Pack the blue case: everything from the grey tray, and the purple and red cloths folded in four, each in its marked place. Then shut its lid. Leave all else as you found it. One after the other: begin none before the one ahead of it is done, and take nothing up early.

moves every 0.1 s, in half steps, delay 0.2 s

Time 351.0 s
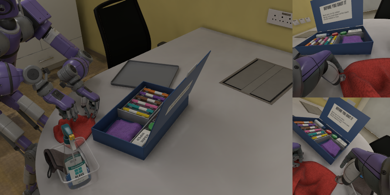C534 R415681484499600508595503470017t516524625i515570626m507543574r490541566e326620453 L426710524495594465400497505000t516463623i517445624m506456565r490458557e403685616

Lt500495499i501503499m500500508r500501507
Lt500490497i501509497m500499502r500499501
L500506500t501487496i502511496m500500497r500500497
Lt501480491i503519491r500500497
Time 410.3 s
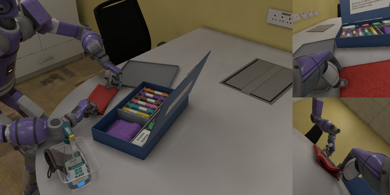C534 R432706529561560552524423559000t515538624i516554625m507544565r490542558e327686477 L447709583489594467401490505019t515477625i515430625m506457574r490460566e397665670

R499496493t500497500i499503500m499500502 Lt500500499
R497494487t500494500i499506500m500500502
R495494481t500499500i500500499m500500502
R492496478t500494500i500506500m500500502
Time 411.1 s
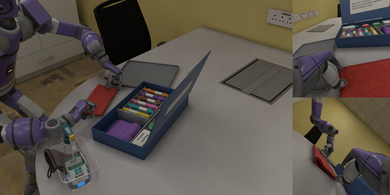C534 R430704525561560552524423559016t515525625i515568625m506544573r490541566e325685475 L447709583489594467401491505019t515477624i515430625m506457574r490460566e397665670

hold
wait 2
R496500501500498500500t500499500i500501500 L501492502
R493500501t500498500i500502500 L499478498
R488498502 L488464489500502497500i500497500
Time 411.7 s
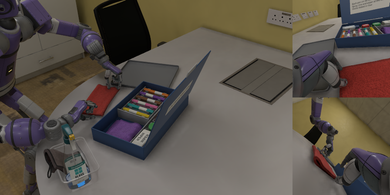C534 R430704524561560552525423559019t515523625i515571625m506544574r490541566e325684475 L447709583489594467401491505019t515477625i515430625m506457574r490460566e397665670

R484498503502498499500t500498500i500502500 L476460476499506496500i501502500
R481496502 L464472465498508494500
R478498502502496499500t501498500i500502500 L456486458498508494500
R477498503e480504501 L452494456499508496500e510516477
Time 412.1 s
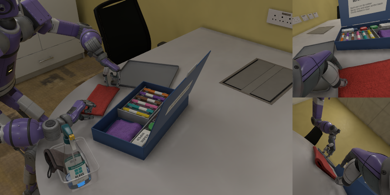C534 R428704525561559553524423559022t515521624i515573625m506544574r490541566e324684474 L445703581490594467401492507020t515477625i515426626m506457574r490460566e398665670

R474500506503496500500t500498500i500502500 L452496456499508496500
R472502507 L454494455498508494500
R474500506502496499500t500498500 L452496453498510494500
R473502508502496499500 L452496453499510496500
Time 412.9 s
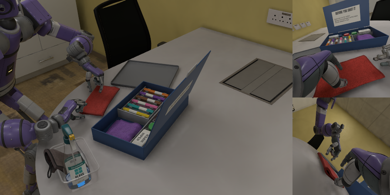C534 R417704527559557557520421559027t515518624i515575626m506544574r490541566e315684474 L426700563493594467402500520020t515477625i515428626m506457574r490460566e401674658

L467526462499504493500
L479532473
R498500501 L492530486
L497520497499500498500
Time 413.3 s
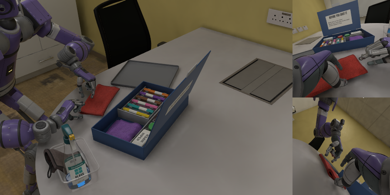C534 R415704528559557558519421559027t515518624i515575626m506544574r490541566e314684474 L417703554497594466403505524020t515477625i515428626m506457574r490460566e401680649

hold
hold
L500500500
hold
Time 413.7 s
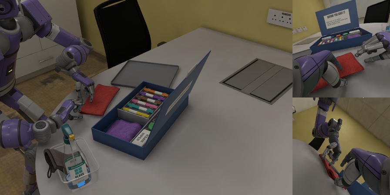C534 R415704528559557558519421559027t515518624i515575626m506544574r490541566e314684474 L416707552498594466403507524020t515477625i515428626m506457574r490460566e399682648

L500504500499500498500
L497508500
L498510501500500497500
L500508500
L500506500
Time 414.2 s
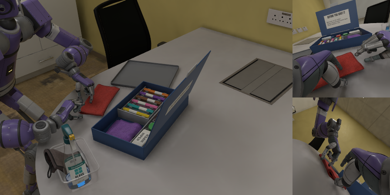C534 R415704528558557558519421559027t515518624i515575626m506544574r490541566e314684474 L416708552499594466403508524020t515477625i515428626m506457574r490460566e399682649

L500506500
hold
L500502500i500501499
hold
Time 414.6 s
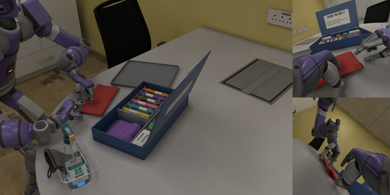C534 R415704528558557558519421559027t515518624i515575626m506544574r490541566e314684474 L416709552500594466403508524020t515477625i515428626m506457574r490460566e398683649

Li499501499
hold
Lt500498500i499502500
L502500499t500495499i500503500
L504500499499500498500t501487497i502511498m500500498r500499498
L504500499497500497500t500497500i500503500m500500501r500500501
L504502499499500496500t500494499i500506499m500499500r500499500
L504502499499500496500t501483494i502517494m500499498r500500498
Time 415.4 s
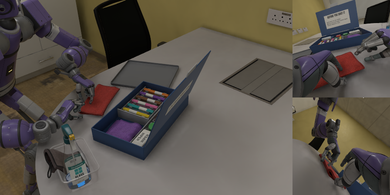C534 R415704528558557558519421559027t515518624i515575626m506544574r490541566e314684474 L416709552500594465403509524008t516469623i516435624m506457573r490460565e398683649

L506500498499500496500t503467486i505531486m500500497
L504500499498500494500t504468484i506530484m500500497r500500497
L504500499498500494500i505526487m500500497r500500497
L504500499499500493500t504472485i505527486m500500497
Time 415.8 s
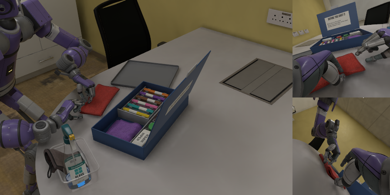C534 R415704528558557558519421559027t515518624i515575626m506544574r490541566e314684474 L418709552503593465404513524000t516460621i517444622m506456571r490460563e397683650

L506500498499500493500t504472485m500500497r500500497
L503500497498500494500t504470484i506529484m500500497r500499497
L502498499t504469484m500500497
Li506530484m500500497r500499497e504494502
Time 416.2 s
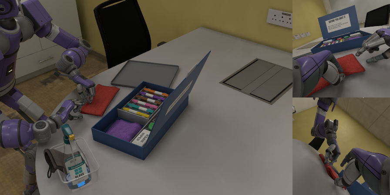C534 R415704528558557558519421559027t515518624i515575626m506544574r490541566e314684474 L419709552508593464404518524000t516460621i516444623m506456568r490459560e397684650

Li506530483m500500497r500499498
Lt504468483i506531483m500499498
Li506531482m500499498r500499499
Lt504467482
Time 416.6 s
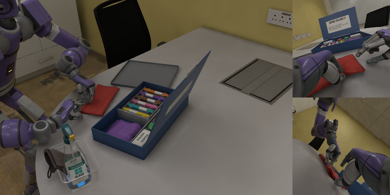C534 R415704528558557558519421559027t515518624i515575626m506544574r490541566e314684474 L419709551509592463405518524000t516460622i517444623m506456564r490458556e397683650

Li506532482
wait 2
Lt504466482i506532481
Lt504466481
hold
Lt504466481i506533481
Lt504468483i506531483
L500496500500500497500t503473487i505526487
L500490500499500496500t502475489i504523489
L500482500498500494500t502478491i504521491
L500476500498500491500t502479492i504520492
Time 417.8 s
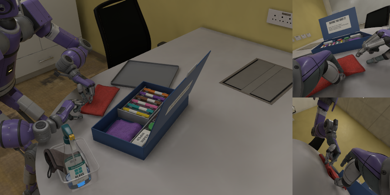C534 R415704528558557558519421559027t515518624i515575626m506544574r490541566e314684474 L419709552510592463405520524000t516460623i516444624m506455562r490457556e397683650

L503472500497500490500t502481492i504519492
L503470497498500491500t502481492
L506470498498500491500
L506474498498500491500t501482493i502518493
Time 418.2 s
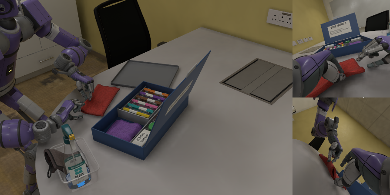C534 R415704528558557558519421559027t515518624i515575626m506544574r490541566e314684474 L419703551515591461406526523000t516461624i517444625m506455562r490457556e397683650

L504480499498500491500i501517493
L503484497498500494500e509494498
hold
hold
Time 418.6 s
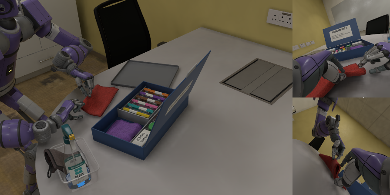C534 R415704528558557558519421559027t515518624i515575626m506544574r490541566e314684474 L420698551521589460408532523000t518461624i520444625m506455562r490457556e398682649

L500500500
hold
Lt500482493
R500500500501500502500
R503500500503500510500
R503500500505500519500
R504498499510500528500
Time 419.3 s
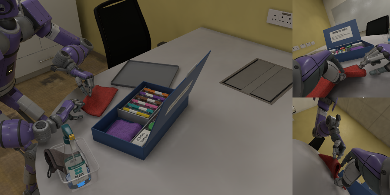C534 R415704528558557558519421558027t515518624i515575626m506544574r490541566e314684474 L421698551521589460408532523000t518461624i519444625m506455562r490457556e399682649

R504498499512500534500
R506500501513500536500
R505502503512500537500
R507502505512500534500
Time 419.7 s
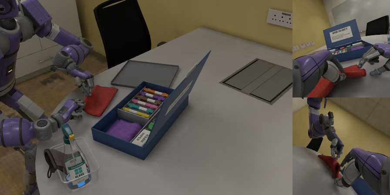C534 R416704528547563562534423554027t515518624i515575626m506544574r490541566e317681470 L421698551521589460408532523000t518461624i519444625m506455562r490457556e399682649

R508502507509500531500
R510502510510500528500
R513502513508500522500
R512502518505500516500
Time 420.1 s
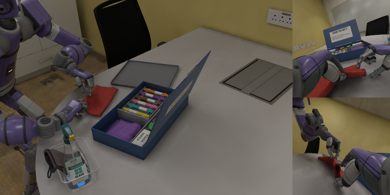C534 R416705529530568567552429548027t515518624i515575626m506544574r490541566e321677467 L421698551521589460408532523000t517461624i519444625m506455562r490457556e399682649

R510500525t500501500
R508500529
R508500529500500500500i500499500
R507502525t500506499i500494499m500500499r500500499
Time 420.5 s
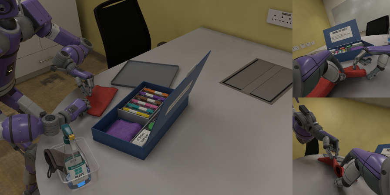C534 R418705533522568570561435545027t515518624i515575626m506544574r490541566e326676467 L421698551521589460408532523000t517461624i519444625m506455562r490457556e399682649

R506502521t500502500i500498500m500500501
R503502513t500506499i500494499m500500499
Rt500498500i500502500m500500501r500499500
hold
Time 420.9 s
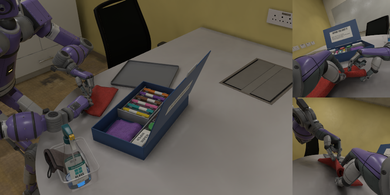C534 R420706538522568570561435545021t515522624i515572625m506544574r490541566e328677469 L421698551521589460408532523000t517461624i519444625m506455562r490457556e399682649

hold
hold
R500502500t500502500i500498500
R499504498i500499500m500500499 L498502501
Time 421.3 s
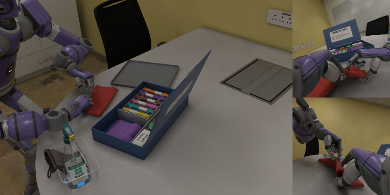C534 R420706539522568570561435545023t515520624i515574625m506544575r490540566e329677469 L421698551521589460408532523000t517461624i519444625m506455562r490457556e399682649

Rt500508499i500493499m500500498r500501499 L498506501
R497502497t500503500i500497500m499500500r500501500 L498506501
R496504498t500503501i500497501m500500501 L497506500
R496504498t500504501i500496501m500500501r500500501 L497506500
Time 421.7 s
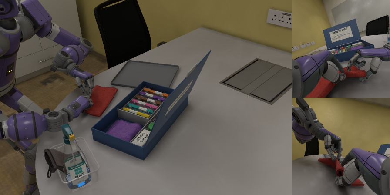C534 R420706539522568570561435545017t515524624i515570625m506544573r490540565e328677469 L421698551521589460408532523000t517461624i519444625m506455562r490457556e399682649

R496504498t500501500 L497506500
Rt500509498i500491498m500500499r500500499 L498506501
R496504498t501516496i502485496m500500497r500500497
R495504497t501519495i502483494 L498504501
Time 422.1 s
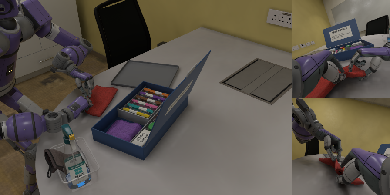C534 R419707538522568570561435545012t515527624i516566626m506543574r490541566e328678469 L420700551521589460408532523000t517461624i519444625m506455562r490457556e398682649

Rm500500497r500500497
R499502498t501510497i502489496m500500497r500500497
Rm500500497
Rt501510497i502488496m500500497r500500497
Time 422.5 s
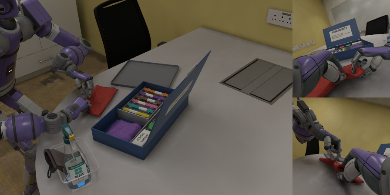C534 R418707538522568570561435545000t515539622i516557623m506544571r490541562e327678469 L420700551521589460408532523000t517461624i519444625m506455562r490457556e398683649

Rt501511496m500500497
Ri502487495m500500497r500501497
Rt501512496i502486495m500500497r500501497
Rm500500497
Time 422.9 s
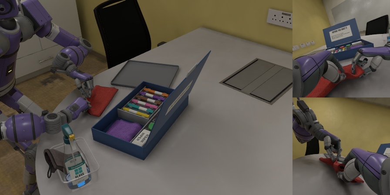C534 R418708538522568570561435545000t515539622i516557624m506544567r490541559e327678469 L420700551521589460408532523000t517461624i519444625m506455562r490457556e398683650

Rr500501498
Rm500501498
Ri503485495r499501499
Rt502513495
hold
